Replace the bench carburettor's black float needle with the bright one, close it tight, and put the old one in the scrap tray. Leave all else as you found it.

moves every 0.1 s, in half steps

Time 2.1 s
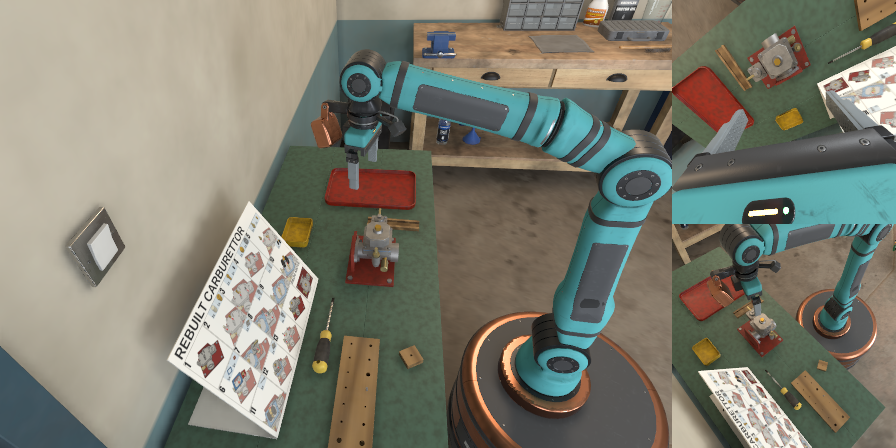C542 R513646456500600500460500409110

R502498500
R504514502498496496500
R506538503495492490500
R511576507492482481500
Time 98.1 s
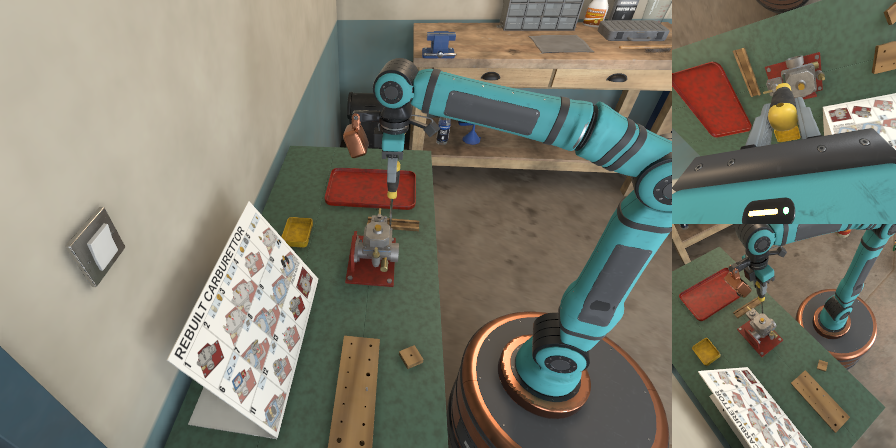C542 R530654462500600500485500401031

hold
hold
R502498498500456502500
R504498498500410502500
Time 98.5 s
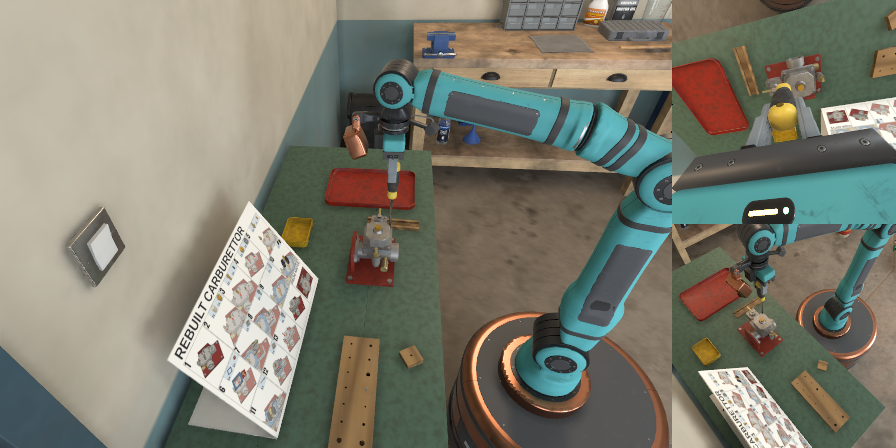C542 R530654462500600500497500400031

R504498496500374500500
R504498498500366500500
R502498498500366500500
R504498498498364500500
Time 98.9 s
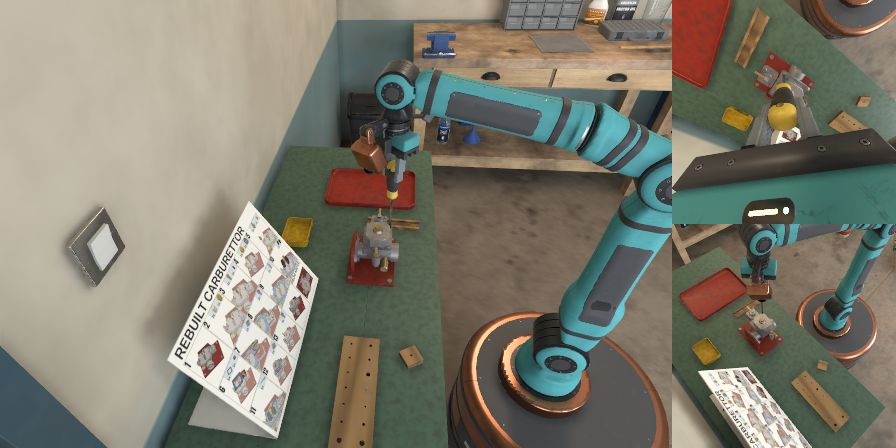C542 R531654461500600500570500428031

R504498498500364500500
R504498498500364500500
R504498498500366500500
R504498500500366500500
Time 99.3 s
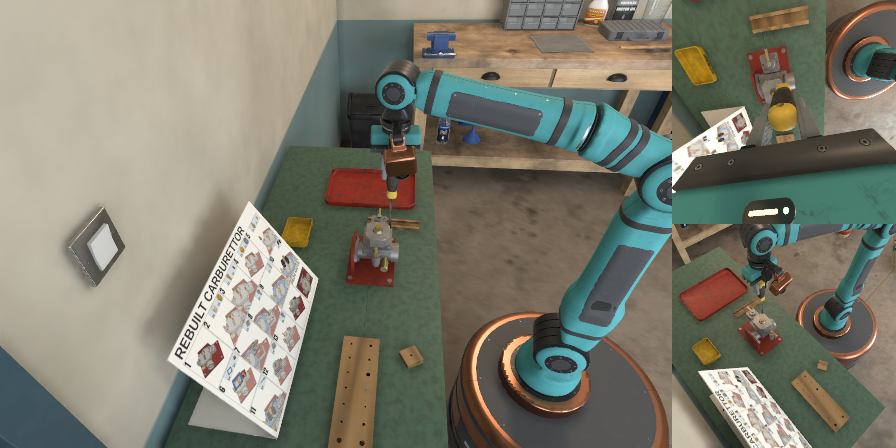C542 R531654461500600500600500502031

R504498500500366500500
R504498502500364500500
R504498502500368500500
R502494500500402500500
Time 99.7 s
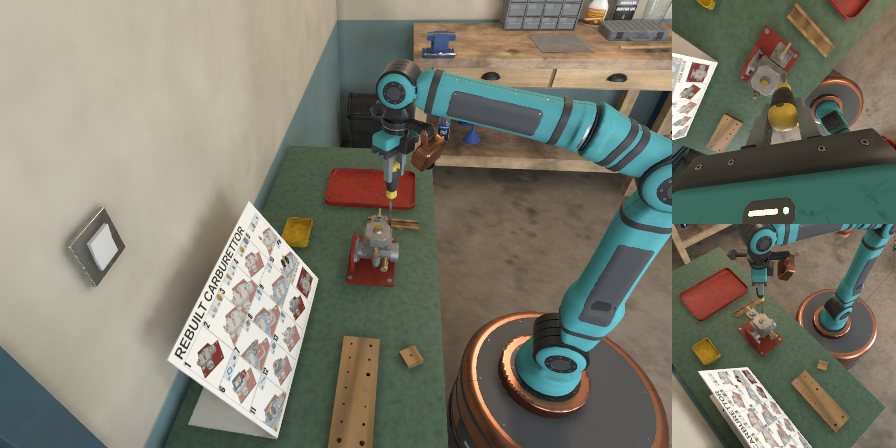C542 R531654462500600500574500567031

R502490500
R502488498500514500500
R502490498500566500500
R502494498500604500500
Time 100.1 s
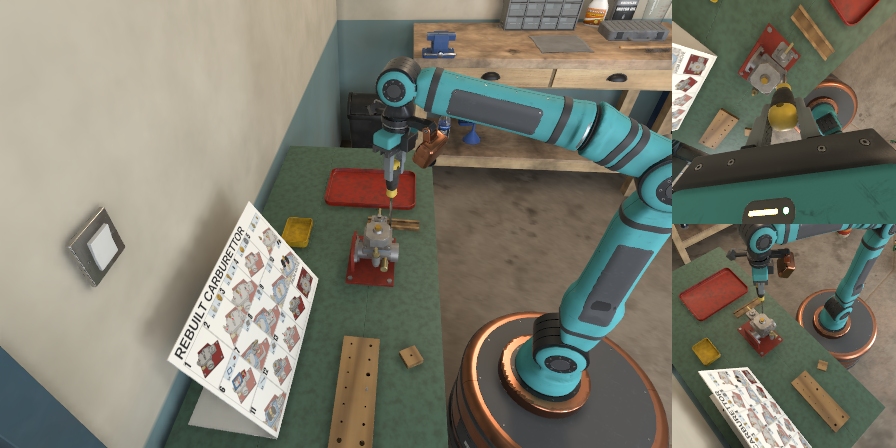C542 R531652461500600500575500567031

R500498498500622500500
R500498498500630500500
R500498500500632500500
R500498500500634500500
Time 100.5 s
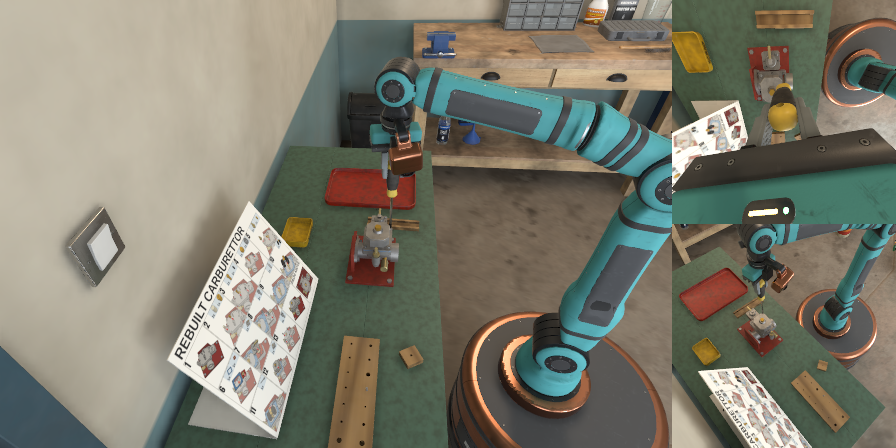C542 R531652461500600500600500495031

R500498500500634502500
R500498500500634502500
R500496500500632502500
R500496502500634500500
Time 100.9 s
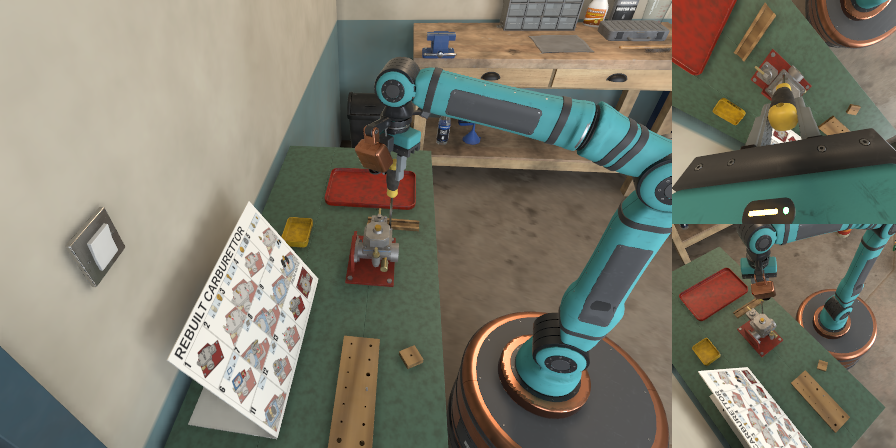C542 R531652461500600500565500424031

R500498502500634500500
R502498502500634500500
R502498502500632500500
R504496502500632500500
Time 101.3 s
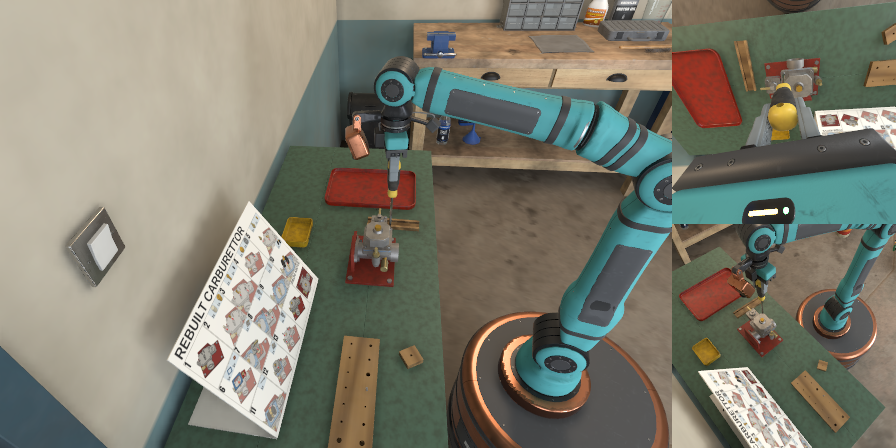C542 R531652462500600500491500400031

R502498502500620500500
R502498500502602500500
R502500500502568500500
R502504498502536500500
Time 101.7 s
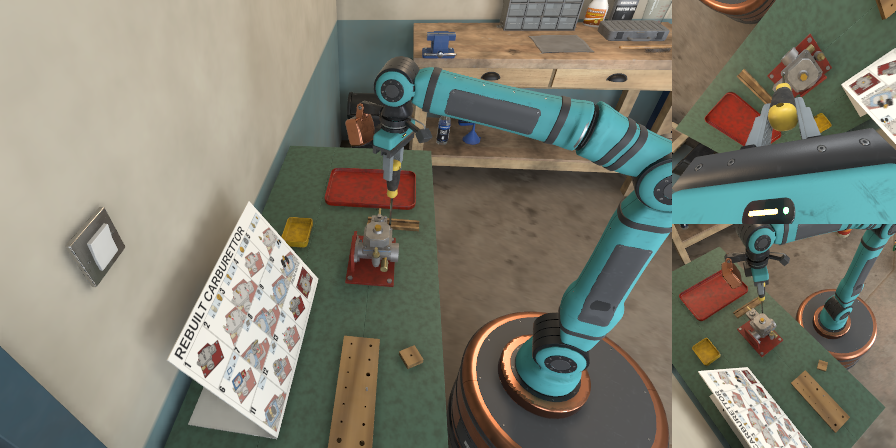C542 R531653462500600500438500421031

R504506500500512500500
hold
hold
hold
hold
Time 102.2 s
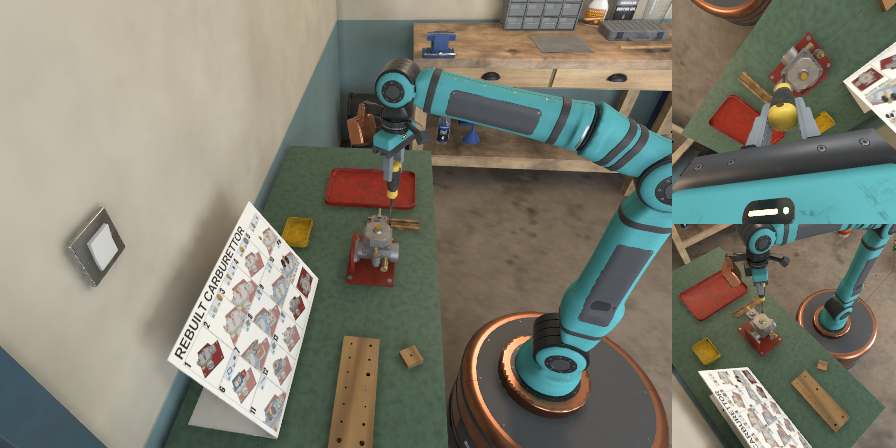C542 R531653462500600500436500423031

R502496498
R502492498
R502496498
R504502500
hold
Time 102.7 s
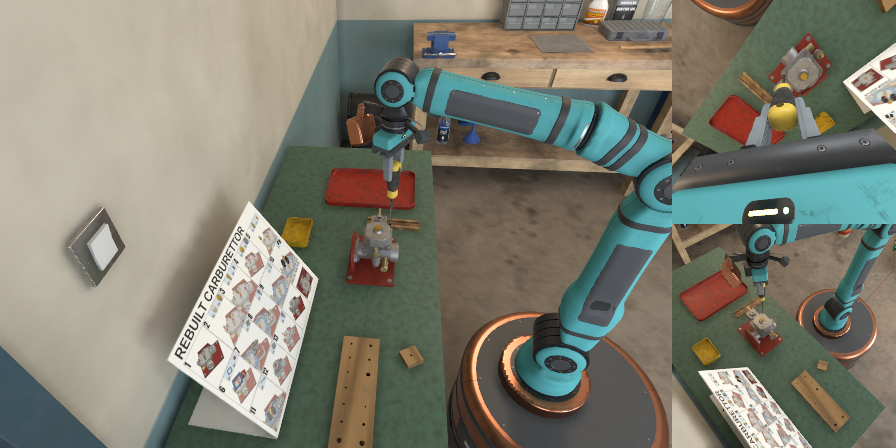C542 R531653462500600500436500423031

hold
hold
R502498498
hold
hold
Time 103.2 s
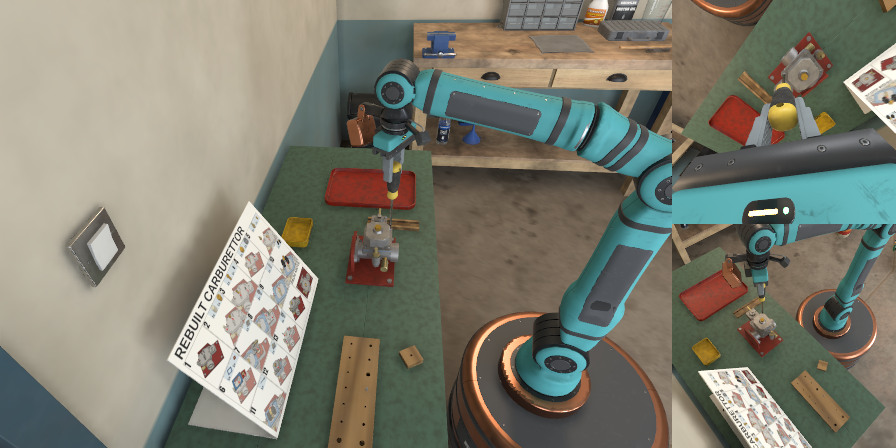C542 R531654462500600500436500423031

hold
R502498500498456500500
R500498498498410500500
R500498498498374500500
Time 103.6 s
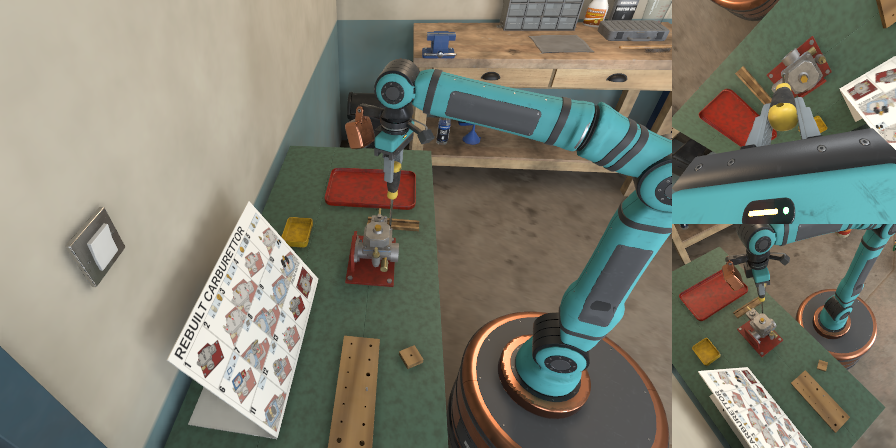C542 R531654462500600500454500411031

R502498496498366500500
R502498498498366500500
R504498498498366500500
R504498498498366500500
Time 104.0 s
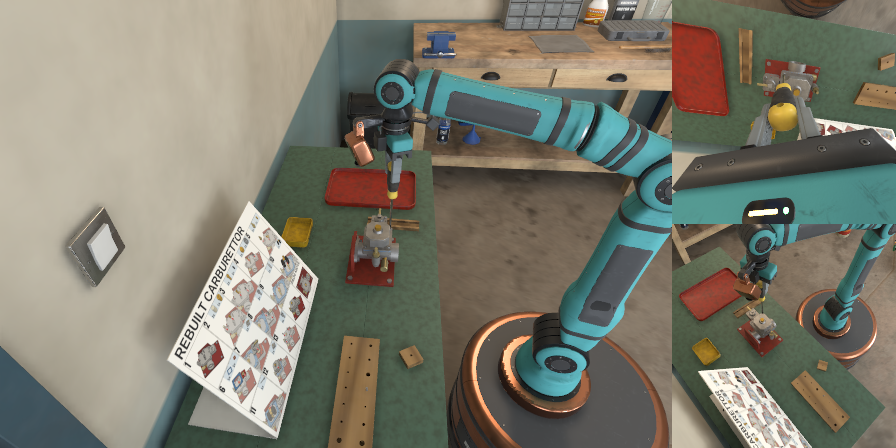C542 R531654462500600500533500406031

R504498498498366500500
R504498496498364500500
R504498498498364500500
R504498498500364500500
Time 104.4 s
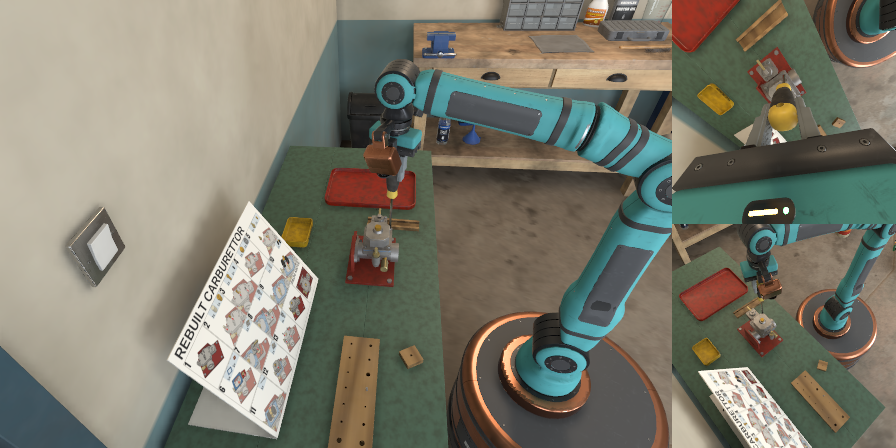C542 R531654461500600500591500460031

R504498498498366500500
R504498498500366500500
R504498500498366500500
R504498500498366500500
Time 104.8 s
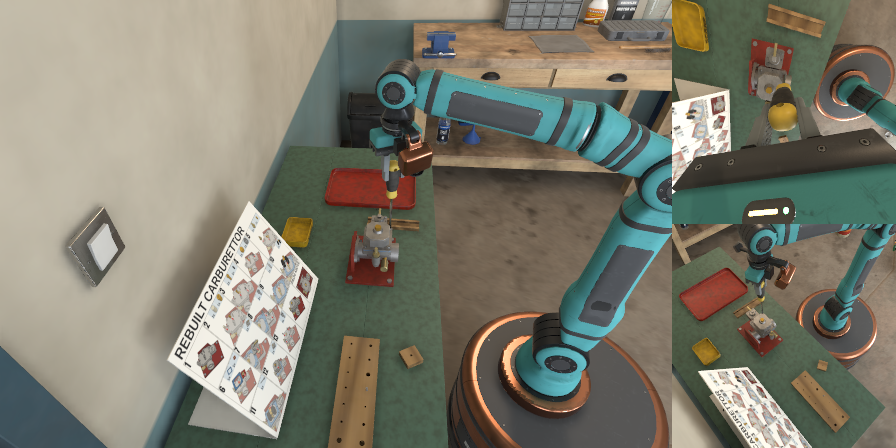C542 R531654461500600500596500529031

R504496500498394500500
R502490498500436500500
R502488498500500500500
R502488498500556500500
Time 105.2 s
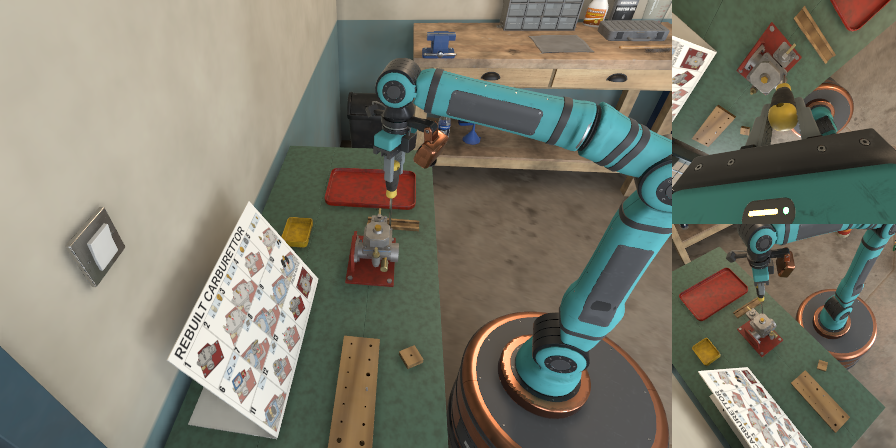C542 R531653461500600500566500575031

R502494498500600500500
R500498498500620500500
R500498498500630500500
R500498500500632500500
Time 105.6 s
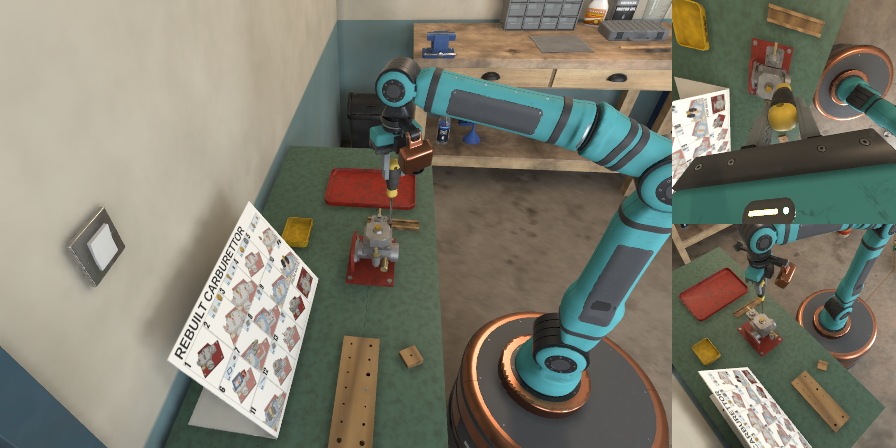C542 R531652461500600500598500520031

R500498500500632500500
R500498500500632500500
R500498500500632500500
R500496502500634502500
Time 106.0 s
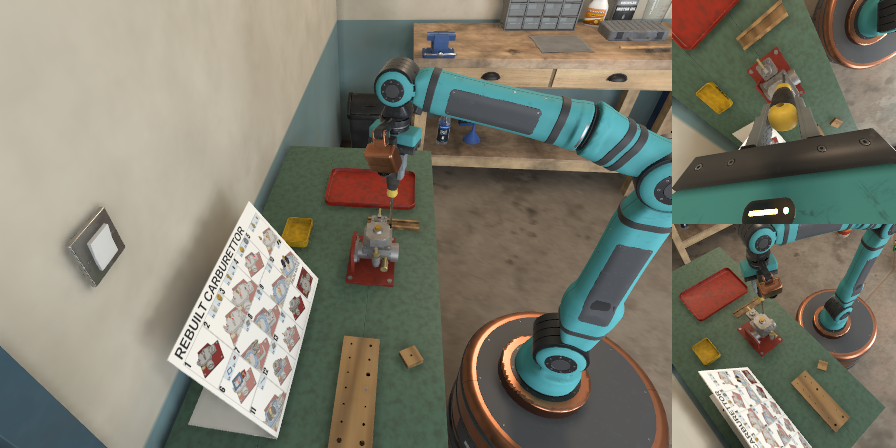C542 R531652461500600500582499443031

R500498502500634502500
R502498502500634500500
R502498502500634500500
R502496502500634500500
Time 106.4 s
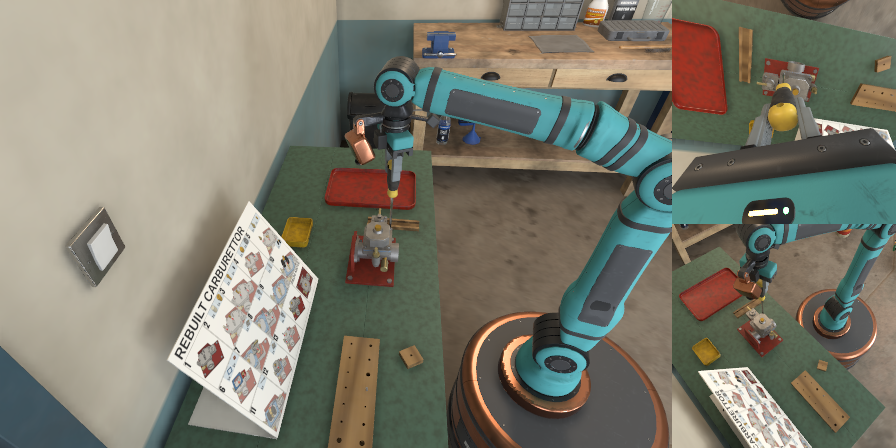C542 R531653462500600499516499401031

R502496502502634500500
R504498500502624500500
R502498500502604500500
R502500500500574500500
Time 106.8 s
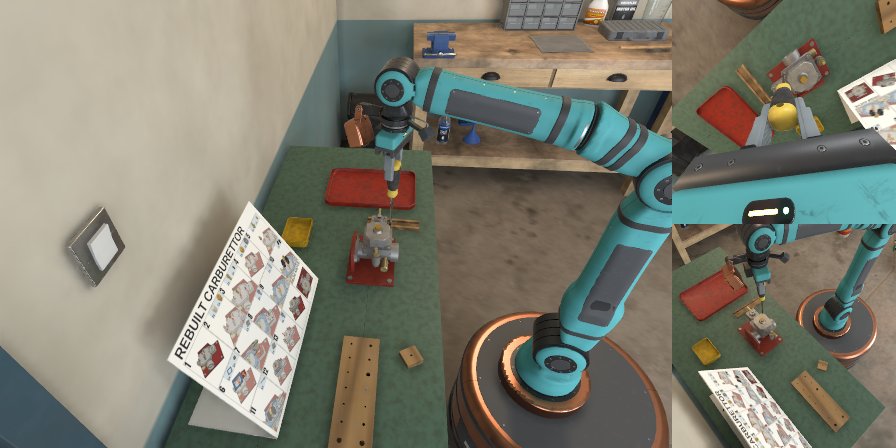C542 R531652462500600500450500413031

R502502500500542500500
R502506500
hold
hold
